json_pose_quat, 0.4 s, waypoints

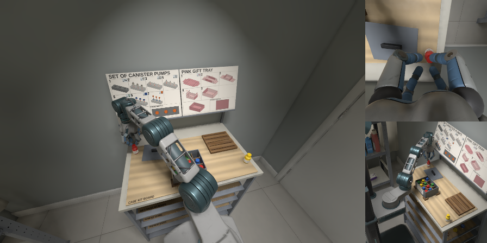R 630 326 135, -2 0 -100, 70 72 -1, 31, tips 0 -25 158, 25 0 157, 0 25 157, -25 0 158. Base. Camera 25 144 704, 78 -18 -60, -22 -97 0
{"arm": {"position": [0.630, 0.326, 0.135], "rotation": [0.007, -0.376, -0.927, 0.003], "gripper": 0.031, "thumb": [0.000, -0.025, 0.158], "index": [0.025, 0.000, 0.157], "middle": [0.000, 0.025, 0.157], "ring": [-0.025, 0.000, 0.158]}, "base": [0.000, 0.000, 0.000]}

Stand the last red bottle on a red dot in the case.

{"arm": {"position": [0.642, 0.338, 0.129], "rotation": [0.000, -0.376, -0.926, 0.000], "thumb": [0.000, -0.025, 0.157], "middle": [0.000, 0.024, 0.157], "ring": [-0.024, 0.000, 0.158]}}
